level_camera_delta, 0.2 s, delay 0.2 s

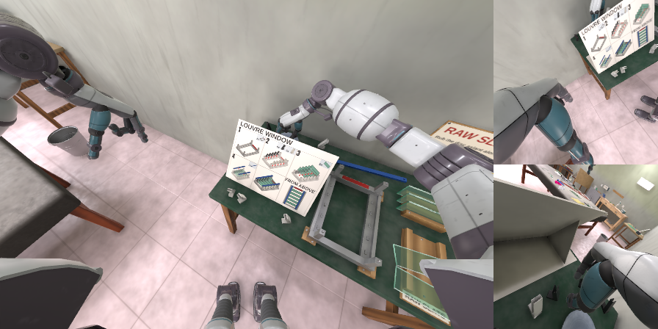R 195 589 588, 0 100 1, -100 0 -1, 22, tips 21 28 153, 22 86 154, 8 54 91. L -370 363 331, -20 91 -37, -43 -42 -80, 85, tips 22 14 152, 22 -130 153, 9 -54 93. Base. Head 0 54. Camera 728, 0 81 58, 100 0 0

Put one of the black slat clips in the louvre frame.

R496542484499483500504t500498500i499503500m500500502 L500500500t500500500i500500500m500500500
